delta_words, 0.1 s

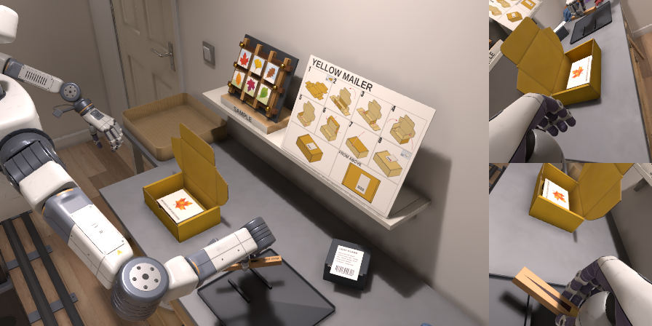R -10 972 889, 1 100 -1, -20 1 98, 15, tips 15 28 124, 21 59 125, 3 58 125, -12 58 122, -27 54 109. L -504 911 1388, 9 100 -3, -91 9 41, 50, tips 15 -14 124, 21 -79 126, 4 -79 125, -12 -80 122, -27 -82 109. Base. Camera 1899, 0 58 81, 100 1 0

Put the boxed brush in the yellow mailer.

R left 22 up 3 away 25 cw 10 close 14t501511497i500493497m500496498r500500500l500500500 L right 0 open 1t500500500i500500500m500499501r500500500l500500500 B500500500
